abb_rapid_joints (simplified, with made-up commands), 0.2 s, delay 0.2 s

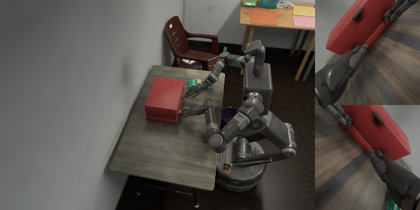R joints 62 48 -77 130 30 -77 66, 417 -119 775, 0 0 -100, 96 26 0, 29, tips 55 104 74, 26 143 97, 4 151 105, -18 145 98, -40 123 85. L joints 58 47 -73 130 27 -79 64, 420 116 776, 3 -1 -100, -97 26 -3, 30, tips 56 -104 75, 27 -144 97, 4 -153 103, -18 -145 97, -39 -120 88. Torso joints 214. Base. Camera 316 1461 2257, 20 -68 -71, -97 -24 -4
T_ROB_R: MoveAbsJ [62.2,47.9,-77.2,129.5,30.2,-77.0,65.6], v10, fine, tool0;
T_ROB_R: g_MoveTo 28.8;
T_ROB_R: Set_thumb [55.2,103.6,74.5];
T_ROB_R: Set_index [26.3,143.5,97.1];
T_ROB_R: Set_middle [4.4,151.4,104.7];
T_ROB_R: Set_ring [-17.7,145.0,97.6];
T_ROB_R: Set_little [-40.0,122.8,85.2];
T_ROB_L: MoveAbsJ [57.6,46.8,-72.9,130.0,27.0,-78.7,64.1], v10, fine, tool0;
T_ROB_L: g_MoveTo 29.7;
T_ROB_L: Set_thumb [55.8,-103.7,74.7];
T_ROB_L: Set_index [26.9,-143.7,96.7];
T_ROB_L: Set_middle [4.4,-152.9,103.0];
T_ROB_L: Set_ring [-17.7,-144.6,97.1];
T_ROB_L: Set_little [-39.2,-120.4,88.4];
Set_torso [214.0];
Set_base [0.0,0.0,0.0];

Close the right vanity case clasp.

T_ROB_R: MoveAbsJ [61.8,48.1,-77.3,129.4,29.1,-76.5,65.8], v10, fine, tool0;
T_ROB_R: g_MoveTo 28.0;
T_ROB_R: Set_index [27.1,142.7,97.2];
T_ROB_R: Set_middle [4.4,153.7,101.7];
T_ROB_R: Set_ring [-17.7,144.2,97.3];
T_ROB_R: Set_little [-40.2,122.8,84.9];
T_ROB_L: MoveAbsJ [57.7,46.8,-72.9,129.8,27.0,-78.7,64.1], v10, fine, tool0;
T_ROB_L: g_MoveTo 33.6;
T_ROB_L: Set_thumb [55.0,-103.6,75.0];
T_ROB_L: Set_index [27.1,-143.6,95.9];
T_ROB_L: Set_middle [3.2,-161.4,87.5];
T_ROB_L: Set_ring [-17.7,-145.4,97.3];
T_ROB_L: Set_little [-40.3,-122.9,84.9];
Set_base [0.0,0.2,0.0];
